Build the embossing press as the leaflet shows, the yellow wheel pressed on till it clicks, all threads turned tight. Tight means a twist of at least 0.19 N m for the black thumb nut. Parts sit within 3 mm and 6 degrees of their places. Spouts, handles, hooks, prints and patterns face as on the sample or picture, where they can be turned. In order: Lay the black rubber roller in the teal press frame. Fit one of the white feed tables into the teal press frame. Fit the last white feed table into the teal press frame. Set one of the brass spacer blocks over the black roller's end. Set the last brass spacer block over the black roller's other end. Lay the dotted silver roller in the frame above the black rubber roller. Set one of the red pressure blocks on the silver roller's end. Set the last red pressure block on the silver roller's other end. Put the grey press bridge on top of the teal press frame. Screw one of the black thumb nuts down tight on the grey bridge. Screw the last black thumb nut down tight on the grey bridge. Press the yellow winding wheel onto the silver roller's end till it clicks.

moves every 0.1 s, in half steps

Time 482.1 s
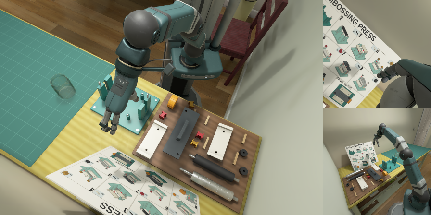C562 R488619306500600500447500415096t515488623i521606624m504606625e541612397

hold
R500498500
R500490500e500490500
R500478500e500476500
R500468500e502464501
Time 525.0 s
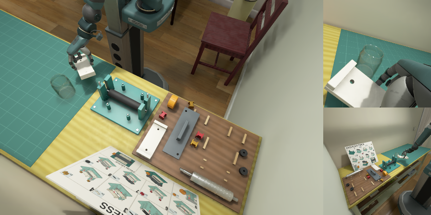C562 R427672393512596475410500456041t515508624i516584626m506545563e477548456

R521386491500494500500
R527388487500492500500
R538394483501490498500
R548400478501488498500
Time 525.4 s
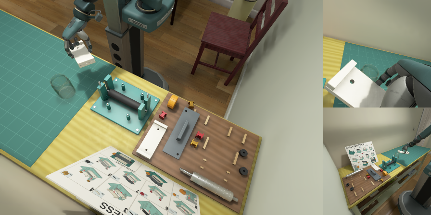C562 R433649391513596476413500452041t515508624i516584626m506545563e493542471

R564412471500484500500
R578424464500478500500t502517499i500483498
R592448457500476500500
R601468452498472499500
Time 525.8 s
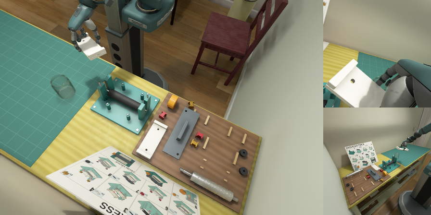C562 R447634385516596478420500440041t515508624i514584625m506545563e501541481

R608492450500472497500
R608508450500470497500
R605532451498472499500
R600550454498474499500
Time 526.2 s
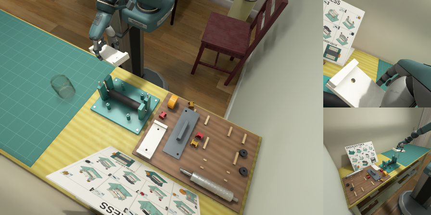C562 R468635376521596482434500425042t516508624i514584625m506545563e501541480

R588572462500478497500
R574588469501482498500
R555602476500486500500
R541608483498490499500
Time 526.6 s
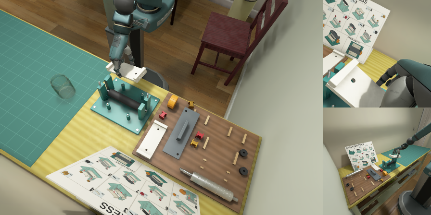C562 R482651369523596485445501417042t516508624i514584625m506545563e498542467

R529612488498494499500t499518499
R519606493498496499500
R510584498
R504558501
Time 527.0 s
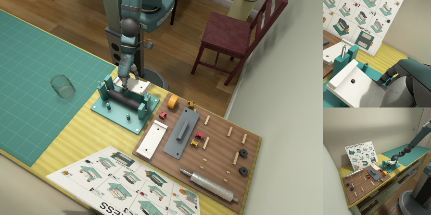C562 R486672368524596486447501415042t514508624i514584625m506545563e495548448

R502530501
hold
hold
hold
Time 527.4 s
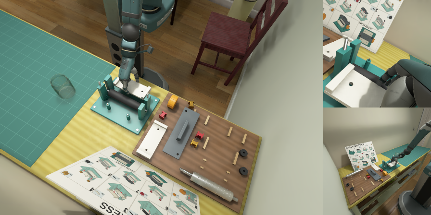C562 R486676368524596485447500415042t514508624i514584625m506545563e494550444

R500506500502498501500
R500514497502496504500
R500518497
R501514498502498501500
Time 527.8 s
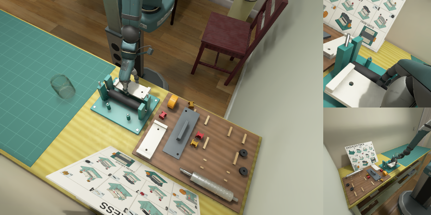C562 R486679367523596487449500414042t514508624i514584625m506545563e493551442

R500508500
R500502500
hold
hold
Rt501513499i502488499
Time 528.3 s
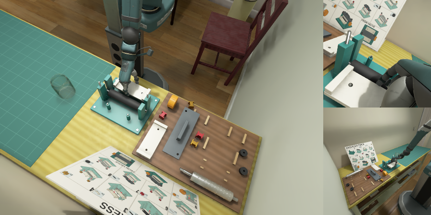C562 R486679367523596487449501414042t514508624i514583625m506545563e493551441

Rt500504500i500496500
Rt500499500i500501500
Rt500497500i499503500
Rt500496500i500504500
hold
Rt500499500i500503500m500499502
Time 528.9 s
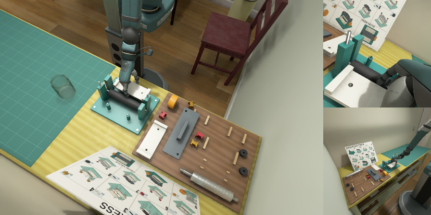C562 R486679367523596487449501414048t513503624i514588625m506545563e493551441

Rt501500500i501502500m500499506
Rm500499507
hold
R500498500
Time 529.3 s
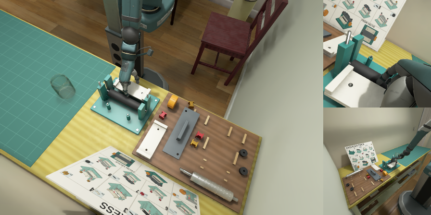C562 R486679367523596487449501414048t514503624i515589625m506543570e493551441

R501476498
R503450497499498502500
R509422489499492504500m500500502
R519410477499486507500m500500503
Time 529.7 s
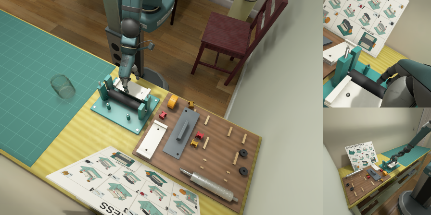C562 R487668366522597487452499412048t514503624i515590625m506543571e495547448

R532414459501476511500t501500500m500500503
R540430447500470516500m500500502
R546450440500466518500
R548466441500466518500m500500501
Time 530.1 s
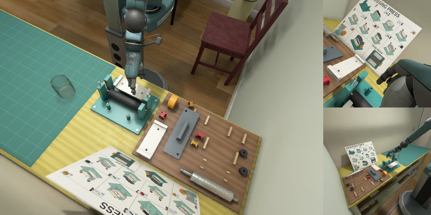C562 R495655355513599492473495404048t515504624i515590625m506543573e498545454

R551478441497466519500
R551484441497466519500
R552490439497466519500
R552494439496466520500
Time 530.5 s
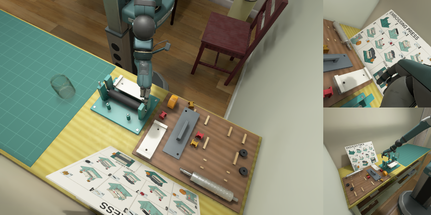C562 R504652343501600492498492400048t515504624i515590625m506543574e501548447

R553496438494466519500
R553498438494468519500
R553500438494468519500
R553500438493468520500
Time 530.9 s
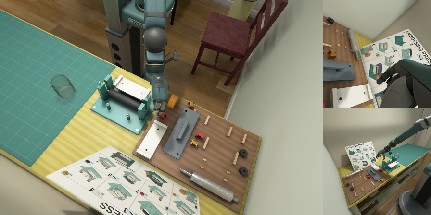C562 R514651329489599488523490403048t515504624i515590625m506543574e504553438

R553500438493468520500
R553500438493468520500
R555502436492468522500
R555502436492468522500
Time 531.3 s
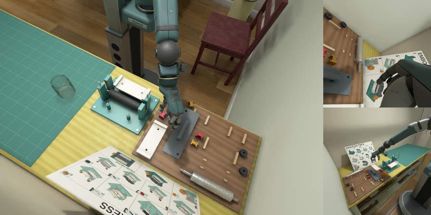C562 R524651316478595479546492412048t515504624i515590625m506543574e508559428

R556500435492468522500
R555500436492470522500
R555502436492470522500
R551502441492472519500
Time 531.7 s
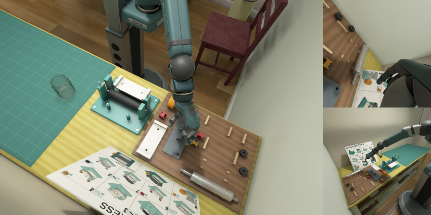C562 R535651302468590469565497424048t515504624i515590625m506543574e513569419

R539502454493478515500
R529500469494484510500
R516498485
R507500495499498502500
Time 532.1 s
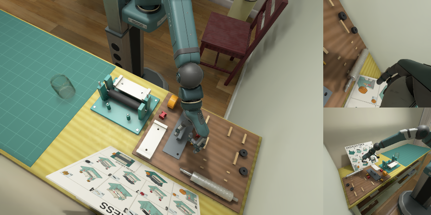C562 R540651296466586463572499431048t515504624i515590625m506543574e516575414

hold
hold
B499500500
B491500500
B476500500
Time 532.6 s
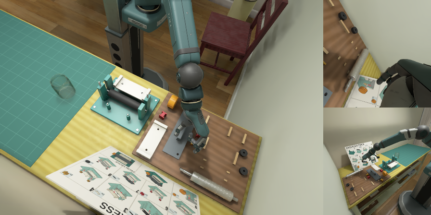C562 R539652296466586463572499431048t515504624i515590625m506543574e515575415

B460500500
B449500500
B446500500
B449500500
